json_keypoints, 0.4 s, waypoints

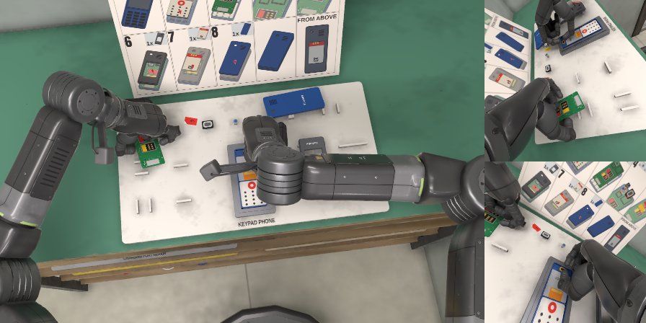R 542 -4 20, 2 11 -99, 100 -7 1, 2, tips 17 34 106, 19 59 108, 6 43 74, -10 40 66, -21 39 60. L 576 191 9, -16 16 -97, -22 96 19, 30, tips 16 -16 107, 16 -77 107, 6 -43 74, -10 -40 66, -22 -39 59. Base. Camera 250 44 892, 30 -3 -95, -13 -99 -1
{"right": {"points": [540.0, -17.2, 139.2, 531.0, -2.8, 19.9, 553.3, -4.5, 20.1], "thumb": [17.5, 34.0, 105.9], "index": [18.7, 59.5, 107.8], "middle": [6.5, 43.3, 73.7], "ring": [-9.7, 39.8, 66.1], "little": [-21.2, 38.6, 59.9]}, "left": {"points": [595.4, 171.6, 126.2, 570.8, 214.6, 14.1, 581.6, 167.2, 4.6], "thumb": [15.8, -15.8, 107.0], "index": [16.0, -77.4, 107.4], "middle": [6.1, -43.3, 74.0], "ring": [-9.8, -39.9, 65.9], "little": [-21.6, -39.0, 59.3]}, "base": [0.0, 0.0, 0.000]}

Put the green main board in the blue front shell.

{"right": {"points": [540.0, -17.0, 139.2, 531.1, -2.7, 19.9, 553.3, -4.3, 20.1], "thumb": [17.4, 33.6, 105.9], "index": [18.6, 58.6, 107.8], "middle": [6.5, 43.3, 73.9], "ring": [-9.7, 39.7, 66.1], "little": [-20.9, 38.6, 60.0]}, "left": {"points": [595.3, 171.5, 125.3, 571.5, 211.0, 12.6, 580.5, 171.1, 4.4], "thumb": [16.9, -21.5, 105.9], "index": [16.7, -71.2, 106.6], "middle": [6.1, -43.3, 71.0], "ring": [-9.8, -39.9, 62.9], "little": [-20.6, -39.0, 56.3]}, "base": [0.0, -0.2, 0.000]}
